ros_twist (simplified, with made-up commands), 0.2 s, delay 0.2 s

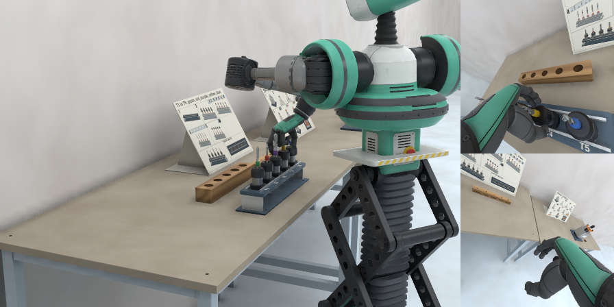R 356 -420 1061, 0 1 -100, 100 9 0, 58, tips 15 10 124, 24 83 125, 6 83 125, -10 40 66, -22 40 59. L 391 110 932, 0 0 -100, -24 -97 0, 47, tips 15 -16 125, 24 -78 126, 6 -78 125, -10 -40 66, -22 -39 60. Base. Camera -1479 1286 1473, 86 -45 -24, -46 -89 0

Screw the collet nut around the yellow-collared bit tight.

right_twist: {linear: {x: 0.000, y: 0.000, z: 0.000}, angular: {x: 0.00, y: 0.00, z: 0.00}}
right_gripper: {position: 0.058}
right_thumb: {thumb_x: 0.000, thumb_y: 0.000, thumb_z: 0.000}
right_index: {index_x: 0.000, index_y: 0.000, index_z: 0.000}
right_middle: {middle_x: 0.000, middle_y: 0.000, middle_z: 0.000}
right_ring: {ring_x: 0.000, ring_y: 0.000, ring_z: 0.000}
right_little: {little_x: 0.000, little_y: 0.000, little_z: 0.000}
left_twist: {linear: {x: -0.002, y: 0.000, z: -0.002}, angular: {x: 0.00, y: -0.01, z: -0.02}}
left_gripper: {position: 0.033}
left_thumb: {thumb_x: 0.000, thumb_y: 0.000, thumb_z: 0.000}
left_index: {index_x: 0.001, index_y: 0.019, index_z: 0.000}
left_middle: {middle_x: 0.000, middle_y: 0.016, middle_z: 0.000}
left_ring: {ring_x: 0.000, ring_y: 0.000, ring_z: 0.000}
left_little: {little_x: 0.000, little_y: 0.000, little_z: 0.000}
cmd_vel: {linear: {x: 0.000, y: 0.000}, angular: {z: 0.00}}
